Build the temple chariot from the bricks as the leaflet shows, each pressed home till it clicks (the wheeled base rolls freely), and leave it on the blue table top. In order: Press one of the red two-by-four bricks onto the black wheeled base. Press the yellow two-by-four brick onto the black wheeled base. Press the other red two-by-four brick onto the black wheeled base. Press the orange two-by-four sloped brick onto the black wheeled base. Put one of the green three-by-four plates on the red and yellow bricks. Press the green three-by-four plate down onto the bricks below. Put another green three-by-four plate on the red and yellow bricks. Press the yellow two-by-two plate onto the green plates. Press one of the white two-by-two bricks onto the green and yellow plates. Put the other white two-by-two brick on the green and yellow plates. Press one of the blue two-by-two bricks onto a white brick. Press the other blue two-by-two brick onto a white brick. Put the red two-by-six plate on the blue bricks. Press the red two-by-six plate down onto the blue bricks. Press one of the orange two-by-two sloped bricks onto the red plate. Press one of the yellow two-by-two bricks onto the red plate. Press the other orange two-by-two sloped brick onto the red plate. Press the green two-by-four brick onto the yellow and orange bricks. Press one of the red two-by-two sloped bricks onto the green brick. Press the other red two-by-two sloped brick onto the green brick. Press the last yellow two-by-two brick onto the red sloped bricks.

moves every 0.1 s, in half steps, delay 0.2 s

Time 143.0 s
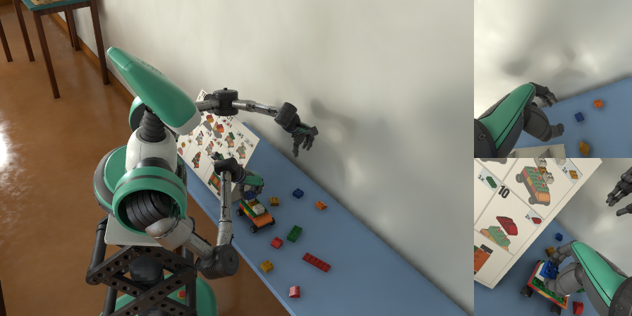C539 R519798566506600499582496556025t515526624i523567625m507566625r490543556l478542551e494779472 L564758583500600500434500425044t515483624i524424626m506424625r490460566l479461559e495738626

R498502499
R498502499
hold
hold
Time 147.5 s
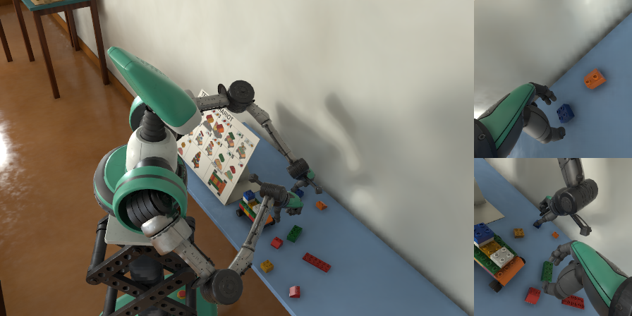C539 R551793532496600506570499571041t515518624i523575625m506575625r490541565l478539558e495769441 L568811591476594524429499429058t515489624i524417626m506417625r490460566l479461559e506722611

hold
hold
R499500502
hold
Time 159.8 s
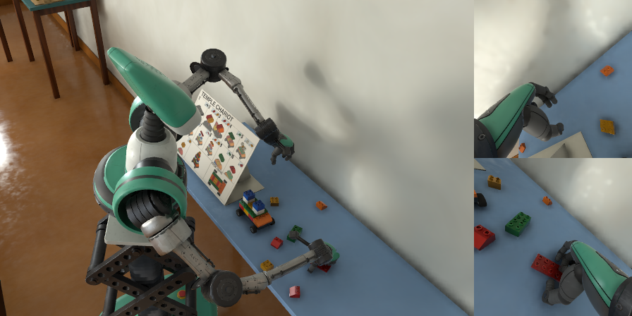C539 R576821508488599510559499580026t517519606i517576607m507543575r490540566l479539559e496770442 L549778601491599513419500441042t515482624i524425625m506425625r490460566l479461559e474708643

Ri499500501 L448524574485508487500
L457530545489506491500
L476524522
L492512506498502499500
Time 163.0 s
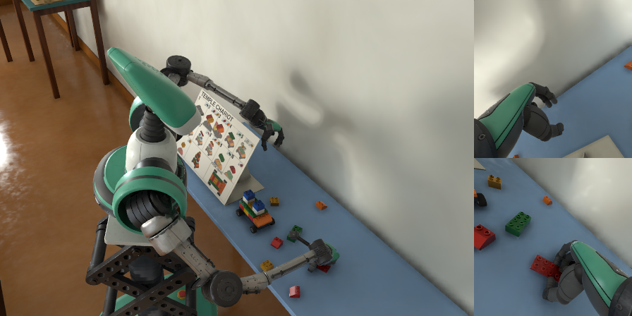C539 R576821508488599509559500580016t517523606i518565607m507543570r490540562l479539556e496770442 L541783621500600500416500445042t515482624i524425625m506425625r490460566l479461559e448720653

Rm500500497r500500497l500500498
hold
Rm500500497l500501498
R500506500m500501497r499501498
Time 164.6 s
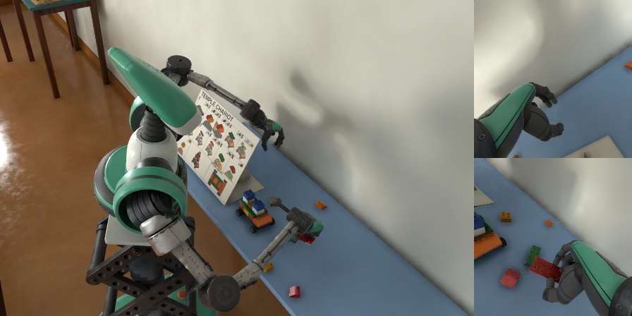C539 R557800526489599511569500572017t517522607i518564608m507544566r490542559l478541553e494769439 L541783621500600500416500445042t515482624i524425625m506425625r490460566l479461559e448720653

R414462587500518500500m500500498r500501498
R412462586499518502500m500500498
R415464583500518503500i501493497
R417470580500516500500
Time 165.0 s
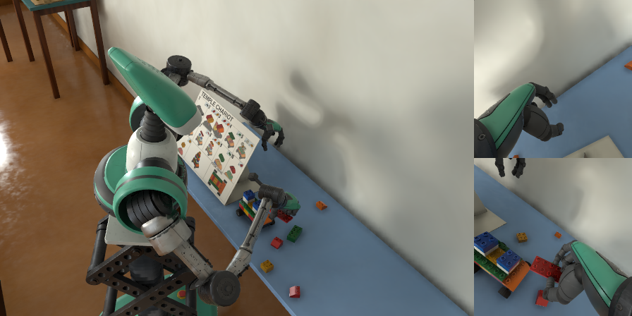C539 R540792543491599512578500563017t517523607i517565608m507545563r490543557l478542551e494774448 L541783621500600500416500445042t515482624i524425625m506425625r490460566l479461559e448720653

R424486572500514500500
R436504561500512500500
R459522539500508500500
R480530517
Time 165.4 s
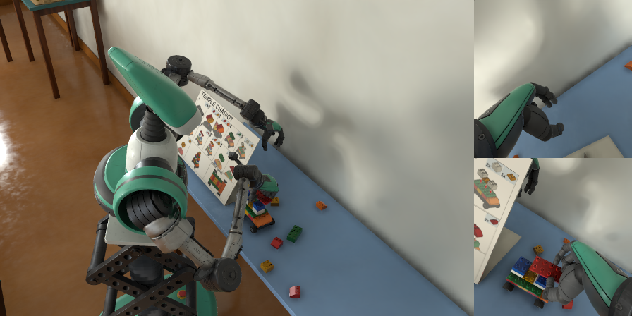C539 R525789558492599513584500554017t517523607i517565608m507545563r490543556l478542551e494778461 L541783621500600500416500445042t515482624i524425625m506425625r490460566l479461559e448720653

R495522503i501494498
Rt499501498i501495498m500500501
R500502500t499500499i501496499m500500502r500499501l501500501
Ri501496498m500499503r500499502l501499502
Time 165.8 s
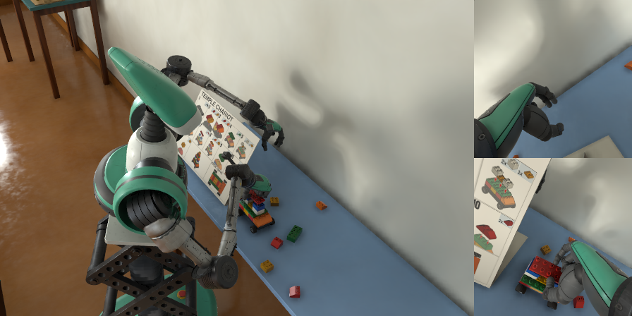C539 R523793560492599513585500553017t517523607i517565608m507545563r490543556l478542551e492779462 L541783621500600500416500445042t515482624i524425625m506425625r490460566l479461559e448720653

Rm500499503r500499503l501499503
hold
hold
R502502501502502507500
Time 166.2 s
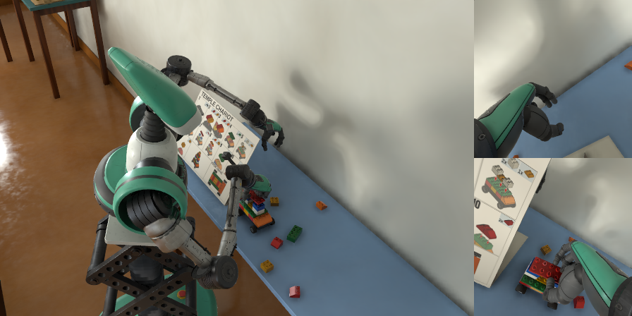C539 R523794560492599513585500553017t516522607i518564608m507544566r490542559l479541554e492779462 L541783621500600500416500445042t515482624i524425625m506425625r490460566l479461559e448720653

R503506503505504512500
R503508503508504515500
R503506503508504512500
R502504501505504509500
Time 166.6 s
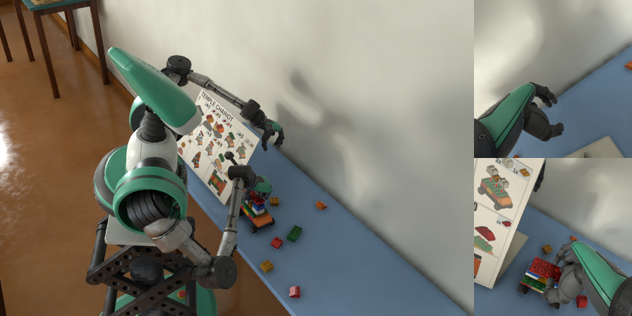C539 R523794561486598517586504551017t516522607i518564608m507544567r490542560l479541554e491780463 L541783621500600500416500445042t515482624i524425625m506425625r490460566l479461559e448720653

R500504503504502508500
R499504502
R500504500
R500504500
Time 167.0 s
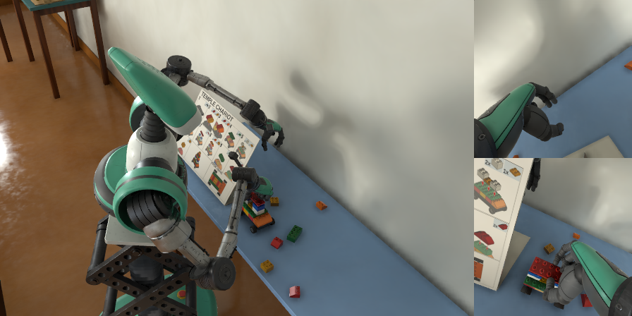C539 R523795561481596520586507550017t516522607i518564608m507544567r490542560l479541554e491781463 L541783621500600500416500445042t515482624i524425625m506425625r490460566l479461559e448720653

R500504500
R497502497e502496494
R495502496
R497504497
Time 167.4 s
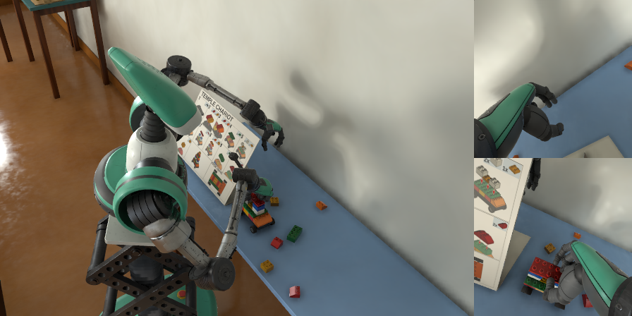C539 R523796561480596520586507550017t516522607i518564608m507544567r490542560l479541554e490781463 L541783621500600500416500445042t515482624i524425625m506425625r490460566l479461559e448720653

R500506500
R500510500t500502499m500500501
R500510500i500496499
Rt500503499i500495499m500501499r500500499l500500499
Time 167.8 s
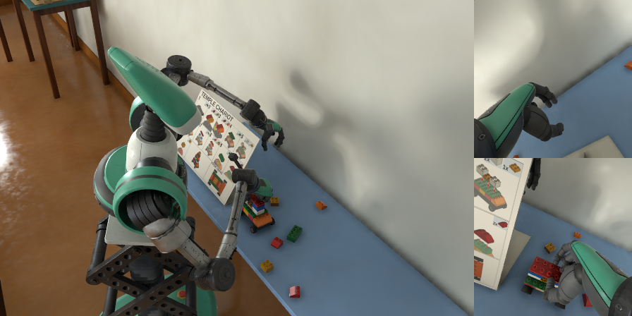C539 R523797561481596520586507550017t516522606i518565608m507544567r490542560l479541554e491780462 L541783621500600500416500445042t515482624i524425625m506425625r490460566l479461559e448720653

R501504498i501495499m500501498r499500498l500501498
Ri501494498m500500497r499501497
Rt500503499m500500497l500501498
Rr500501498
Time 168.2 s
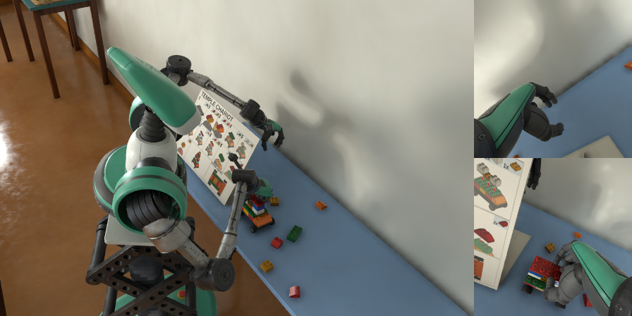C539 R522797561480596520586507550016t517523606i518565608m507545566r490542558l479541553e490780462 L541783621500600500416500445042t515482624i524425625m506425625r490460566l479461559e448720653

hold
hold
R502502501t500501499i501497499
R502500501t500499500i500499500r500500501
Ri500501500
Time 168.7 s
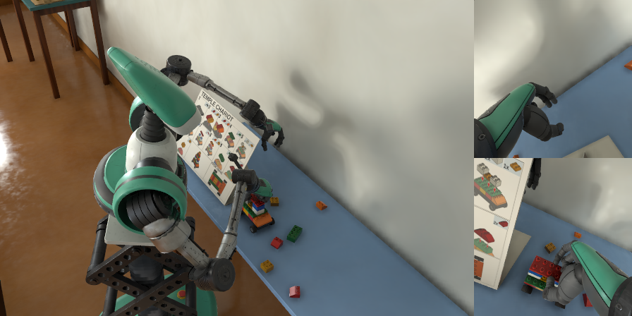C539 R522797561480596520586507550016t517523606i518565608m507544563r490543556l478542551e490780462 L541783621500600500416500445042t515482624i524425625m506425625r490460566l479461559e448720653

R501496498t500498500i500502500
R500484497t500498500i500503500
R497470495t499497500i499503500
R487474481t499497500i499507500m500499504r500499502l500499503
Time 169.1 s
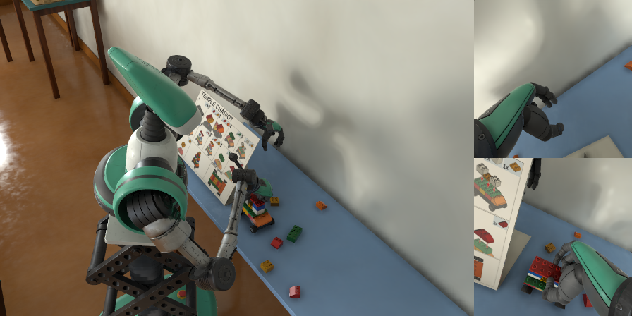C539 R523796561480596520586507550019t517522606i518566608m507544563r490543557l478542551e491780462 L541783621500600500416500445042t515482624i524425625m506425625r490460566l479461559e448720653

R479488469t500499500m500500506r500498506
R479504466t500501500m500500506l501498506
R485512474m500500506r500500504
R493524486m500499505r500500502l500500503
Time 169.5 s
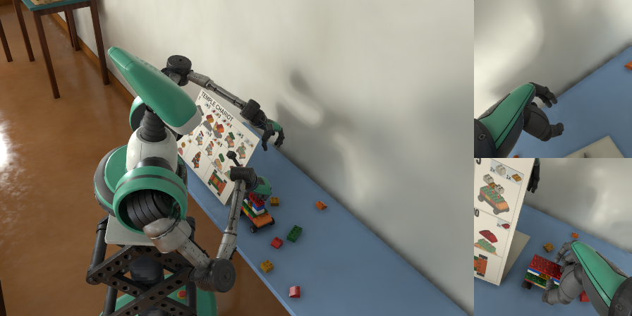C539 R520793557481596520586507550025t517519606i517573608m507544568r490541561l478541554e489781458 L541783621500600500416500445042t515482624i524425625m506425625r490460566l479461559e448720653

R497532495r500500502l500500502
R497538500
R496542499i499500502m500500501
R495540496i498501504r500499501l500500501
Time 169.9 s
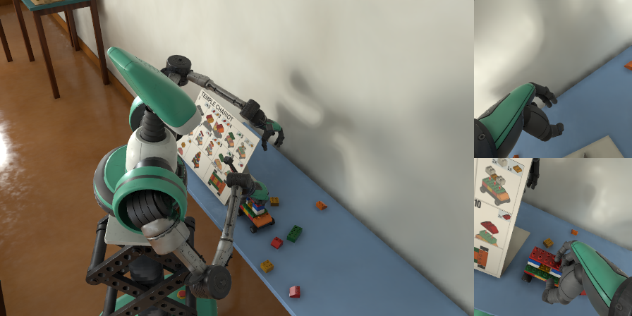C539 R519795555482596521586505550023t516520606i518573605m507543573r490541564l478540558e487781455 L541783621500600500416500445042t515482624i524425625m506425625r490460566l479461559e448720653

R495534493
R494516495i497502506
R494498495i497503507
R494484498i497503507
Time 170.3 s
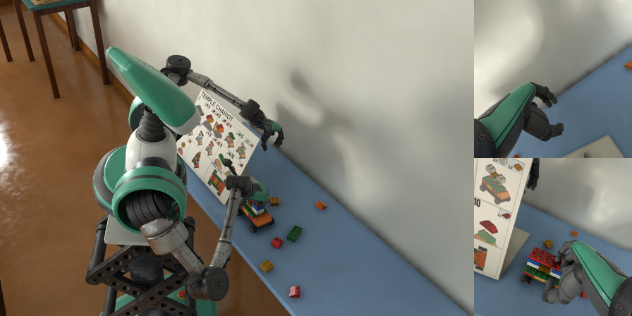C539 R519796555484596523586503550022t516520606i518572603m507543574r490540566l478540559e487782455 L541783621500600500416500445042t515482624i524425625m506425625r490460566l479461559e448720653

R496476502i498502505
R489480517
R480492530i500498498
R477508533i501498497
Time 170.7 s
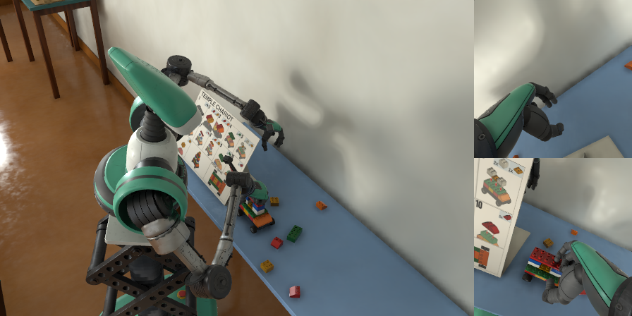C539 R518792554481596520586507550024t516520606i516576611m507543574r490540566l478540559e489781458 L541783621500600500416500445042t515482624i524425625m506425625r490460566l479461559e448720653

R481516529i501498497e500502518
R490524518
R496532507
R498532499
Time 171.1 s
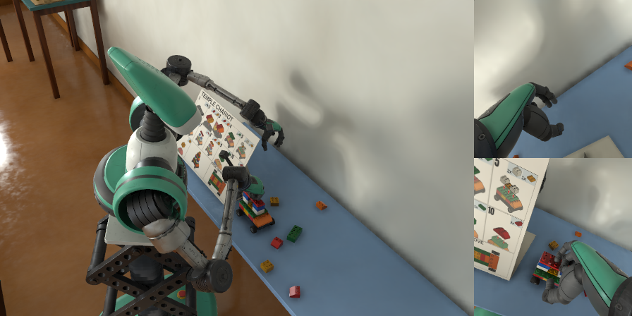C539 R514794560480596520586507550023t516520606i516574608m507543574r490540566l478540559e489782462 L541783621500600500416500445042t515482624i524425625m506425625r490460566l479461559e448720653

R498536496i499502501
R498536496i499503503
R497532497
R497514495i498504505
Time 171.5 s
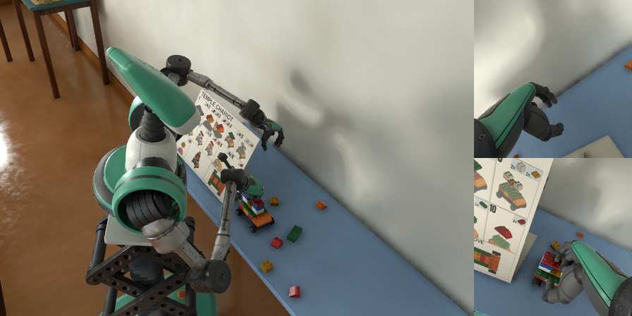C539 R514796561483596522586504550022t516520606i517572604m507543574r490540566l478540559e488782461 L541783621500600500416500445042t515482624i524425625m506425625r490460566l479461559e448720653

R498494496i498504506
R498476499i498504506
R500462500
R500458500
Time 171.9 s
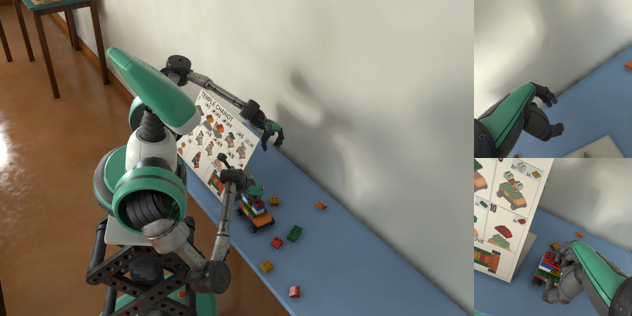C539 R514795561482596520586506550023t516520606i516573608m507543574r490540566l478540559e488782462 L541783621500600500416500445042t515482624i524425625m506425625r490460566l479461559e448720653

R500468500i500498498
R497482500500500500500i501498497
hold
Ri500499499
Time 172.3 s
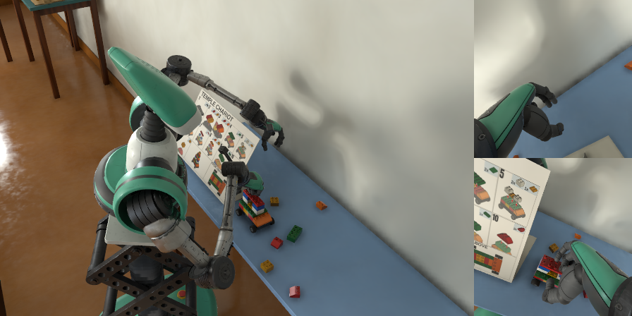C539 R514788561481596520586507550024t516520606i516575609m507543574r490540566l478540559e491781464 L541783621500600500416500445042t515482624i524425625m506425625r490460566l479461559e448720653

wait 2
R501512490
R501524480
R501530477
R500528482
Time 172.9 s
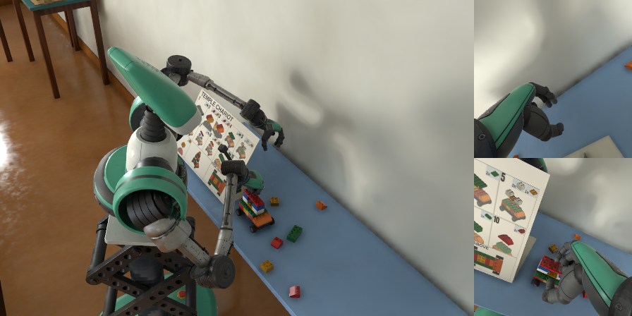C539 R514789561481596520586507550023t516520606i516574608m507543574r490540566l478540559e490781464 L541783621500600500416500445042t515482624i524425625m506425625r490460566l479461559e448720653

R499530489
R500530494
R498530499
R497536497
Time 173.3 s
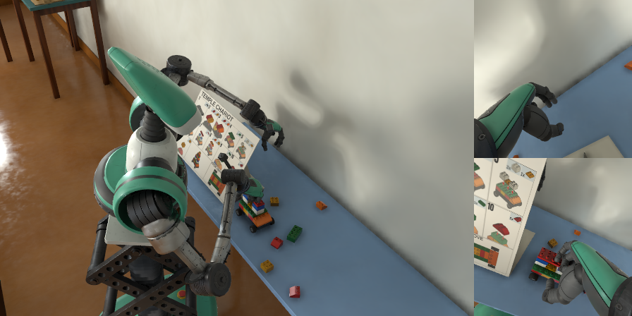C539 R514795557481596520586506550022t516520606i517573606m507543574r490540566l478540559e487782458 L541783621500600500416500445042t515482624i524425625m506425625r490460566l479461559e448720653

R497532497i499503503
R495526496i499504505
R497510497i498505506
R498490496i498505507e515494507
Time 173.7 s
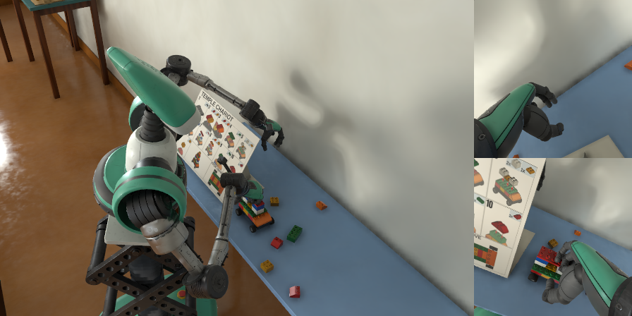C539 R515796557483596522586503550022t516520606i518571603m507543574r490540566l478540559e486783457 L541783621500600500416500445042t515482624i524425625m506425625r490460566l479461559e448720653

R498472499i498505507
R500458500i498505505
R499458502i499500500
R500466500i501497497
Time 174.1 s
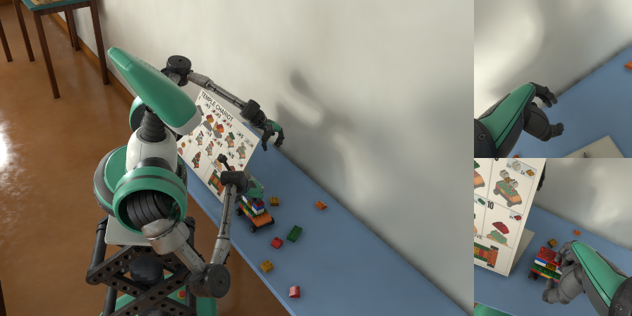C539 R514793557482596520586506550024t516520606i516576611m507543574r490540566l478540559e489782459 L541783621500600500416500445042t515482624i524425625m506425625r490460566l479461559e448720653

hold
R500494500
hold
hold
